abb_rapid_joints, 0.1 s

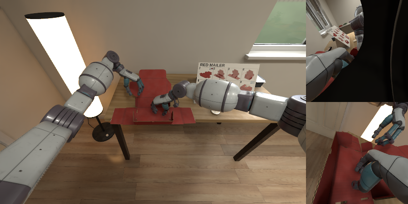R joints 99 38 -92 89 87 -42 -19, 762 -46 803, 0 0 -100, 41 91 0, 37, tips 21 30 153, 30 86 154, 6 89 154. L joints 86 18 -34 51 82 -99 -63, 847 126 907, -23 -8 -97, -3 100 -7, 36, tips 21 -30 153, 30 -86 154, 6 -86 154. Torso joints 449. Base. Head 0 43. Camera 212 0 1411, 73 0 -68, 0 -100 0
T_ROB_R: MoveAbsJ [98.6,38.3,-91.9,89.4,87.2,-41.6,-18.8], vmax, fine, tool0;
T_ROB_R: g_MoveTo 36.6;
T_ROB_R: Set_thumb [21.3,30.4,152.8];
T_ROB_R: Set_index [29.8,86.2,154.1];
T_ROB_R: Set_middle [5.7,88.6,154.5];
T_ROB_L: MoveAbsJ [86.4,17.6,-34.0,51.1,82.3,-99.0,-63.0], vmax, fine, tool0;
T_ROB_L: g_MoveTo 35.8;
T_ROB_L: Set_thumb [21.1,-29.9,152.9];
T_ROB_L: Set_index [30.1,-86.0,154.4];
T_ROB_L: Set_middle [5.8,-86.3,154.3];
Set_torso [449.3];
Set_base [0.0,0.0,0.0];
Set_head [0.0,43.0];

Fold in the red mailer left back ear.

T_ROB_R: MoveAbsJ [98.0,38.2,-92.2,88.9,86.9,-41.1,-19.1], vmax, fine, tool0;
T_ROB_R: g_MoveTo 41.9;
T_ROB_R: Set_thumb [21.3,26.6,153.6];
T_ROB_R: Set_index [29.9,88.7,154.5];
T_ROB_R: Set_middle [5.6,89.3,154.8];
T_ROB_L: MoveAbsJ [86.3,17.5,-34.1,50.5,82.2,-98.8,-63.3], vmax, fine, tool0;
T_ROB_L: g_MoveTo 36.2;
T_ROB_L: Set_thumb [21.2,-29.7,153.0];
T_ROB_L: Set_index [29.4,-85.9,154.4];
T_ROB_L: Set_middle [5.8,-86.4,154.7];
Set_head [0.0,43.1];
